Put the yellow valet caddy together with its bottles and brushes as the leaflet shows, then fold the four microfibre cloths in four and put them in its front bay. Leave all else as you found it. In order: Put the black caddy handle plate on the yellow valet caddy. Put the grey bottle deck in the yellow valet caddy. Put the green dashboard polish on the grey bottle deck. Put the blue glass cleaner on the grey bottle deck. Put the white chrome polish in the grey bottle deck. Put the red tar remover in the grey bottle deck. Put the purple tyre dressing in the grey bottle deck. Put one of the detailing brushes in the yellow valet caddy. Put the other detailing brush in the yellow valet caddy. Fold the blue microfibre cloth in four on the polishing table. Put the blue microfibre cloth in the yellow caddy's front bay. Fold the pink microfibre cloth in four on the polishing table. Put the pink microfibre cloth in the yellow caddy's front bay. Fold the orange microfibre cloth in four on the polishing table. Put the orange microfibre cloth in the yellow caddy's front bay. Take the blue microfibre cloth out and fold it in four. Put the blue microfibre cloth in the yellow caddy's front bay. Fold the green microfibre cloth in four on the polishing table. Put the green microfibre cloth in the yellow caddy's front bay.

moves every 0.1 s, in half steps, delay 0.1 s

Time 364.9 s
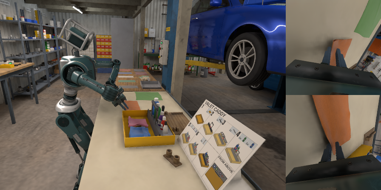C519 R469644584562578511577437513019e449585505 L461643633562578510577437513021e431568695

hold
hold
R494494499498500500500 L494494499
R488488497 L486488499
R484484498 L484484498
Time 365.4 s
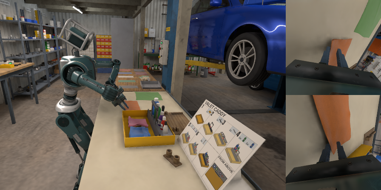C519 R468643583561578510577438513022e449585505 L460643633562578510577437513022e431568695

R484486498 L484486498
R484486498 L484486498
R484486498498500498500 L484486498
R490490499e507490505 L490490497
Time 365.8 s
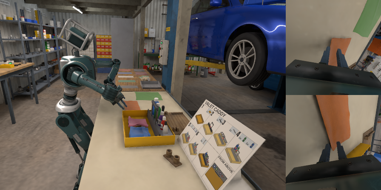C519 R465640583562578510577438513022e449585505 L457640633562578510577437513022e431567695

R496496500500500500500e504492502
R500500500
hold
R500498500500502502518 L500498502500500502514
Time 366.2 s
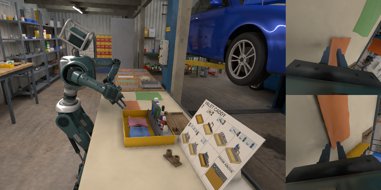C519 R464639583562578510577437514022e450584506 L456639633562578510577437513022e431567695

R502492504503510510500 L501488508499500510500
R505482510508518517500 L501474514496500520500e480460526
R503476512510522523500 L500466518494500527500
R503476512508522525500 L500464516494500527500
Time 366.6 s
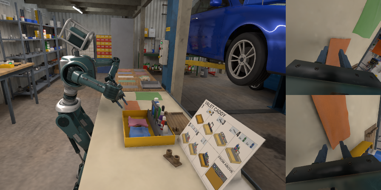C519 R464636584556583508583444505040e450583507 L456635635554584509582445514036e429563698

R503478512508522525500 L500466516496500526500
R505476514510522523500 L502464518496500526500
R503476514510522523500 L506468524494500525500
R501476514508524523500 L511474531496500522500
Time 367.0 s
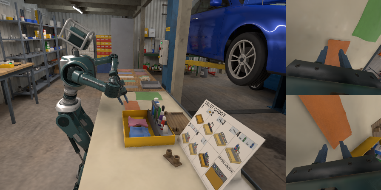C519 R465632586541591506591460487040e452581508 L456628638537593507591462515036e424555704

R508482517508528519500 L518478539496500520500
R512490521505530516500 L522482542496500518500
R514494525505530512500 L524482546496500516500
R514494525505530512500 L524482546498500516500
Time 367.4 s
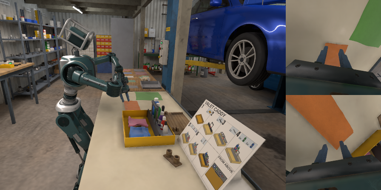C519 R467628590529596503591473467040e454580513 L460623646524597504596476516036e418552710

R516492525505532512500 L524482546498500516500
R514492523505532512500 L524482544498500516500
R514492525505532512500 L524482544498500516500
R514494525505532512500 L524482544498500516500
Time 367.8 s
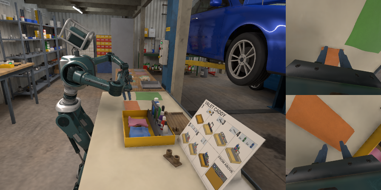C519 R470627595522598501583482447040e456581519 L465620656512599502598488516036e414552713

R515492527505532512500 L524482546498500516500
R514492525505532512500 L522482542497500514500
R514494525505532512500 L515488527499500510500
R514496525505532510500
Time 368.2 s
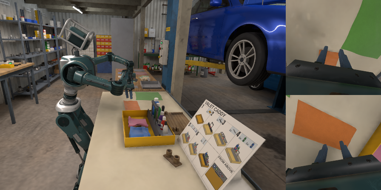C519 R473625601513599501569491428040e457582526 L470616665501600500599499516036e413552714

R514502523505532508500
R512510521503532508500e504500524
R512514519501532506500 Le502492496
R512514519501534506500
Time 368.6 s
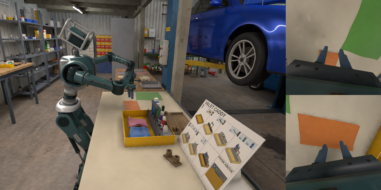C519 R476627605507600501551497414040e458583531 L470616665500600500599500516036e414552713

R512514519501534506500
R512516519501534506500
R512514519501532506500
R510514517501530506500
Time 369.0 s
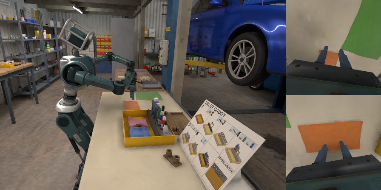C519 R478630609502600500528499404040e458584537 L470616665500600500599500516036e414551713

R507508511500520504500
hold
R500500500
hold
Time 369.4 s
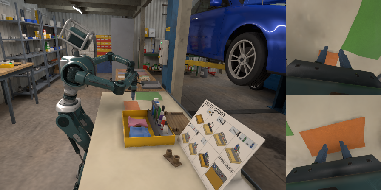C519 R479631611499600500517500401040e458585540 L470616665500600500599500516036e414551713

hold
hold
R500514500500500500530
R498530498
R498538498500500498500
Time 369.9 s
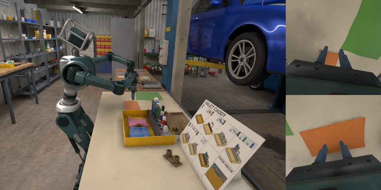C519 R479632611500600500517500401041e458586540 L470616665500600500599500516036e414551713

R498536498
R496536498
R498532498
R498520498
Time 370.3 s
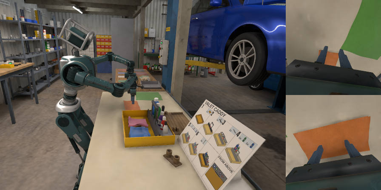C519 R479639611500600500517500401070e457590539 L470616665500600500599500516036e414551713

R500508500
R500500500
hold
R500502500
R500510500
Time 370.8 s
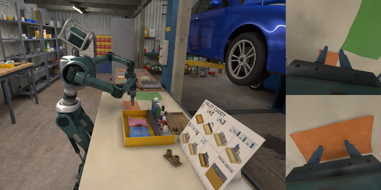C519 R478642611500600500517500401070e456591539 L470616665500600500599500516036e414551713

R500518500
R500522500
R498522500
R498514500
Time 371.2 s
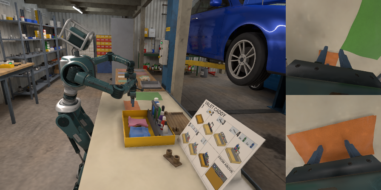C519 R479645611500600500517500401070e456592539 L470616665500600500599500516036e414551713

hold
hold
R500500500
R500504500
R500506500
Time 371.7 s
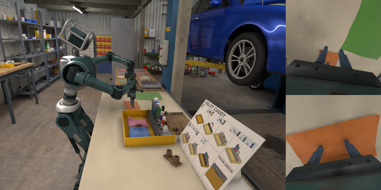C519 R478647611500600500517500401070e456593539 L470616665500600500599500516036e414551713

R500508500
R500508500
R500510500
R500510500500500502500
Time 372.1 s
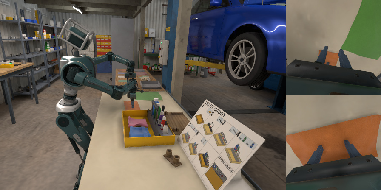C519 R478648611501600500517500401070e455594539 L470616665500600500599500516036e414551713

hold
hold
R500508498500502500497
hold
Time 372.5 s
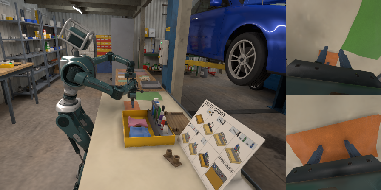C519 R478648611500600500517500401070e455594539 L470616665500600500599500516036e414551713

hold
R500508500
R500508500500500500497
hold
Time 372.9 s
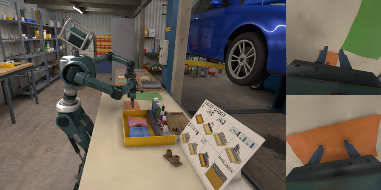C519 R478648611500600501516501401066e455594539 L470616665500600500599500516036e414551713

R500508498500500500497
hold
R500508498500500502497
hold
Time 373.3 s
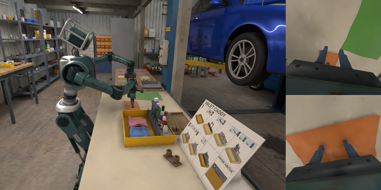C519 R478648611500600501516501401061e455594539 L470616665500600500599500516036e414551713

R500508500498500500497
hold
R500508500500500500497
hold
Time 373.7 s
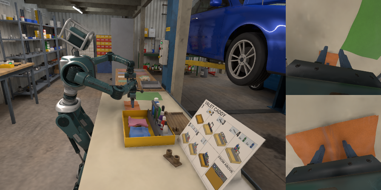C519 R478648611500600500517500401056e455594539 L470616665500600500599500516036e414551713

R500508498500500500497
hold
R500508498500500500497
hold
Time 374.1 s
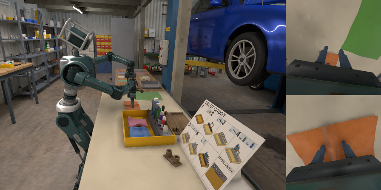C519 R478648611501600501517501401051e455594539 L470616665500600500599500516036e414551713

R500510498498500502497
hold
R500508498500500500497
hold
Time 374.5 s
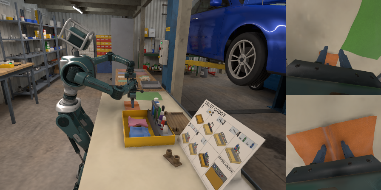C519 R478648611500600500517500401046e455594539 L470616665500600500599500516036e414551713

R500508498500500500497
hold
R498508500498500502497
hold
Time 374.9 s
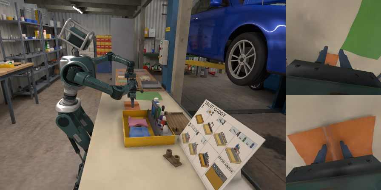C519 R478648611500600501517501401041e455594539 L470616665500600500599500516036e414551713

R500508498500500500497
hold
R500508498500500500497
R500510498
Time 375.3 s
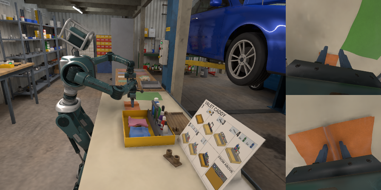C519 R478648611500600501517501401036e455594539 L470616665500600500599500516036e414551713

R500510498498500502497
R500508498
R498508498500500500497
hold
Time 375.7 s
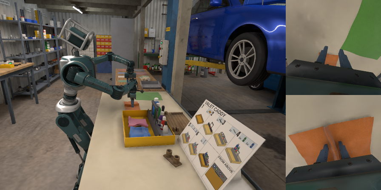C519 R478648611500600500517500401031e455594539 L470616665500600500599500516036e414551713

R500508498500502500497
hold
R500508500498500502497
hold
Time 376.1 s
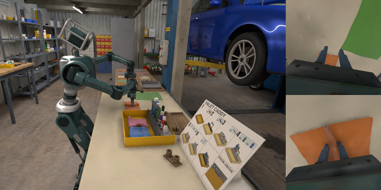C519 R478648611500600501516501401027e455594539 L470616665500600500599500516036e414551713

R500508498500500500497
hold
R500508498500500500497
hold
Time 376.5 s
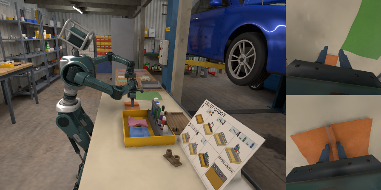C519 R478648611500600501517501401022e455594539 L470616665500600500599500516036e414551713

R498508498498500500497
hold
R500508498500500502497
hold
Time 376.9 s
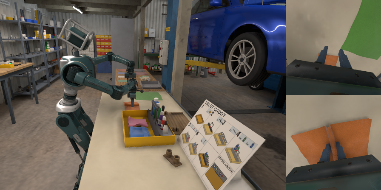C519 R478648611501600500517500401018e455594539 L470616665500600500599500516036e414551713

R500508498500500500497
hold
R498510498498500500497
hold
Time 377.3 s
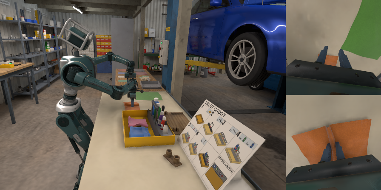C519 R478648611501600501517500401015e455594539 L470616665500600500599500516036e414551713

R500508500500500502497
hold
R500508498500500500497
hold
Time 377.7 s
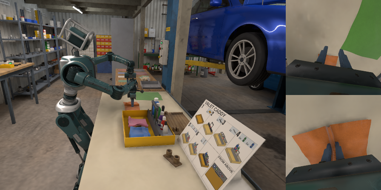C519 R478648611500600501517501401013e455594539 L470616665500600500599500516036e414551713

R498508498500500500497
hold
R500508500498500502497
hold
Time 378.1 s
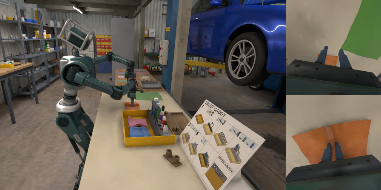C519 R478648611501600501517501401013e455594539 L470616665500600500599500516036e414551713

hold
hold
R498508498500502500494
R498508498500502500494
